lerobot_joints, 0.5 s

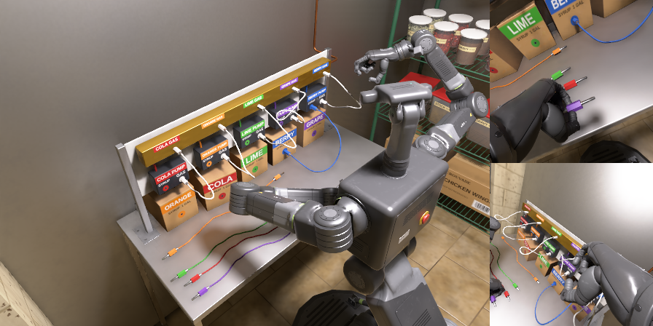R joints 109 88 -56 111 124 -74 8, 335 -311 456, 21 42 -88, 78 47 41, 18, tips 17 24 106, 17 70 107, 6 44 74, -10 40 66, -21 39 60. L joints 78 11 -115 129 24 -91 133, 288 -47 -5, 0 -24 -97, -100 -1 0, 3, tips 18 -33 106, 18 -58 107, 7 -43 67, -10 -40 60, -21 -40 54. Torso joints 309. Base. Camera -347 760 1103, 61 -46 -64, -64 -77 -6
{"right_j1.pos": 108.8, "right_j2.pos": 87.7, "right_j3.pos": -56.1, "right_j4.pos": 110.7, "right_j5.pos": 124.0, "right_j6.pos": -74.2, "right_j7.pos": 7.9, "right_grip.pos": 19, "right_thumb_x.pos": 17.0, "right_thumb_y.pos": 23.7, "right_thumb_z.pos": 106.2, "right_index_x.pos": 16.9, "right_index_y.pos": 70.0, "right_index_z.pos": 107.5, "right_middle_x.pos": 6.5, "right_middle_y.pos": 44.0, "right_middle_z.pos": 74.0, "right_ring_x.pos": -10.0, "right_ring_y.pos": 40.2, "right_ring_z.pos": 65.9, "right_little_x.pos": -21.1, "right_little_y.pos": 39.4, "right_little_z.pos": 59.5, "left_j1.pos": 77.7, "left_j2.pos": 11.3, "left_j3.pos": -114.9, "left_j4.pos": 128.7, "left_j5.pos": 24.4, "left_j6.pos": -91.0, "left_j7.pos": 132.6, "left_grip.pos": 3, "left_thumb_x.pos": 18.1, "left_thumb_y.pos": -33.0, "left_thumb_z.pos": 105.9, "left_index_x.pos": 18.4, "left_index_y.pos": -58.3, "left_index_z.pos": 106.6, "left_middle_x.pos": 6.7, "left_middle_y.pos": -43.3, "left_middle_z.pos": 67.2, "left_ring_x.pos": -9.7, "left_ring_y.pos": -39.9, "left_ring_z.pos": 59.9, "left_little_x.pos": -21.2, "left_little_y.pos": -39.6, "left_little_z.pos": 54.4, "t1.pos": 309.0, "forward.pos": 0.0, "left.pos": 0.0, "turn_left.pos": 0.0}

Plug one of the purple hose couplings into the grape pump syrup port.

{"right_j1.pos": 108.7, "right_j2.pos": 87.8, "right_j3.pos": -56.1, "right_j4.pos": 110.8, "right_j5.pos": 124.0, "right_j6.pos": -74.0, "right_j7.pos": 7.8, "right_grip.pos": 19, "right_thumb_x.pos": 16.8, "right_thumb_y.pos": 23.4, "right_thumb_z.pos": 106.0, "right_index_x.pos": 16.7, "right_index_y.pos": 70.4, "right_index_z.pos": 107.4, "right_middle_x.pos": 6.5, "right_middle_y.pos": 43.8, "right_middle_z.pos": 73.6, "right_ring_x.pos": -10.0, "right_ring_y.pos": 40.2, "right_ring_z.pos": 65.8, "right_little_x.pos": -20.8, "right_little_y.pos": 39.4, "right_little_z.pos": 59.7, "left_j1.pos": 80.9, "left_j2.pos": 11.5, "left_j3.pos": -110.4, "left_j4.pos": 131.1, "left_j5.pos": 29.8, "left_j6.pos": -92.8, "left_j7.pos": 131.2, "left_grip.pos": 0, "left_thumb_x.pos": 18.2, "left_thumb_y.pos": -40.9, "left_thumb_z.pos": 102.3, "left_index_x.pos": 19.4, "left_index_y.pos": -50.3, "left_index_z.pos": 103.7, "left_middle_x.pos": 6.8, "left_middle_y.pos": -44.3, "left_middle_z.pos": 62.7, "left_ring_x.pos": -9.7, "left_ring_y.pos": -40.9, "left_ring_z.pos": 56.9, "left_little_x.pos": -21.3, "left_little_y.pos": -40.9, "left_little_z.pos": 51.4, "t1.pos": 309.8, "forward.pos": 0.1, "left.pos": 0.0, "turn_left.pos": 0.0}
